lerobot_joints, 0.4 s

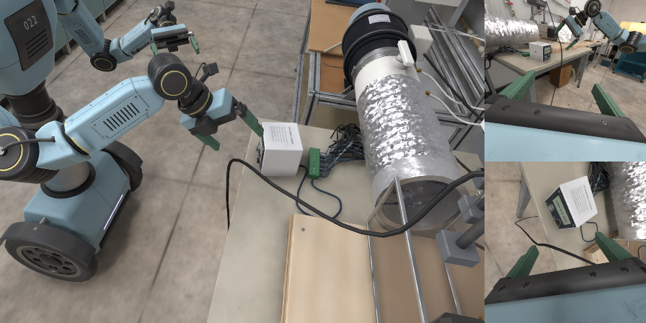R joints 72 26 -49 76 -128 79 -55, 665 -171 894, 59 21 -78, 80 -4 60, 110. L joints 3 19 14 125 -91 69 -49, 417 185 869, 52 -85 -7, -86 -51 -8, 110. Torso joints 116. Camera 737 -701 1391, -7 68 -73, 98 17 7
{"right_j1.pos": 71.6, "right_j2.pos": 26.3, "right_j3.pos": -49.1, "right_j4.pos": 76.4, "right_j5.pos": -128.0, "right_j6.pos": 78.5, "right_j7.pos": -55.1, "right_grip.pos": 100, "left_j1.pos": 2.7, "left_j2.pos": 19.1, "left_j3.pos": 13.8, "left_j4.pos": 124.7, "left_j5.pos": -90.9, "left_j6.pos": 69.3, "left_j7.pos": -49.5, "left_grip.pos": 100, "t1.pos": 116.4}

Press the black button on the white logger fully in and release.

{"right_j1.pos": 78.3, "right_j2.pos": 15.1, "right_j3.pos": -59.0, "right_j4.pos": 62.2, "right_j5.pos": -139.6, "right_j6.pos": 76.8, "right_j7.pos": -57.6, "right_grip.pos": 100, "left_j1.pos": 2.7, "left_j2.pos": 19.1, "left_j3.pos": 13.8, "left_j4.pos": 124.7, "left_j5.pos": -90.8, "left_j6.pos": 69.3, "left_j7.pos": -49.5, "left_grip.pos": 100, "t1.pos": 116.4}
